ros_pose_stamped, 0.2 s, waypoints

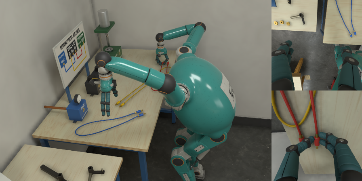R 301 -496 839, -1 -10 -100, 100 -1 -1, 11, tips 0 -14 146, 12 13 147, -12 14 148. L 346 516 1185, 0 0 -100, 0 -100 0, 126, tips 0 75 145, 12 -74 147, -12 -74 147. Base. Camera -124 1518 1989, 26 -78 -56, -96 -26 -10
right_pose: {position: {x: 0.3011, y: -0.4965, z: 0.8385}, orientation: {x: 0.708, y: 0.704, z: -0.038, w: 0.031}}
right_gripper: {position: 0.0109}
right_thumb: {thumb_x: 0.0000, thumb_y: -0.0144, thumb_z: 0.1463}
right_index: {index_x: 0.0115, index_y: 0.0132, index_z: 0.1467}
right_middle: {middle_x: -0.0115, middle_y: 0.0140, middle_z: 0.1478}
left_pose: {position: {x: 0.3457, y: 0.5158, z: 1.1853}, orientation: {x: 1.000, y: 0.000, z: 0.000, w: 0.000}}
left_gripper: {position: 0.1261}
left_thumb: {thumb_x: 0.0000, thumb_y: 0.0751, thumb_z: 0.1454}
left_index: {index_x: 0.0115, index_y: -0.0741, index_z: 0.1465}
left_middle: {middle_x: -0.0115, middle_y: -0.0741, middle_z: 0.1465}
base: {forward: 0.0000, left: 0.0000, turn_left: 0.000}

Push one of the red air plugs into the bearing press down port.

right_pose: {position: {x: 0.3012, y: -0.4966, z: 0.8380}, orientation: {x: 0.708, y: 0.704, z: -0.038, w: 0.030}}
right_gripper: {position: 0.0094}
right_thumb: {thumb_x: 0.0000, thumb_y: -0.0150, thumb_z: 0.1451}
right_index: {index_x: 0.0115, index_y: 0.0083, index_z: 0.1467}
right_middle: {middle_x: -0.0115, middle_y: 0.0137, middle_z: 0.1469}
left_pose: {position: {x: 0.3459, y: 0.5157, z: 1.1853}, orientation: {x: 1.000, y: 0.000, z: 0.000, w: 0.000}}
base: {forward: -0.0001, left: -0.0001, turn_left: 0.000}
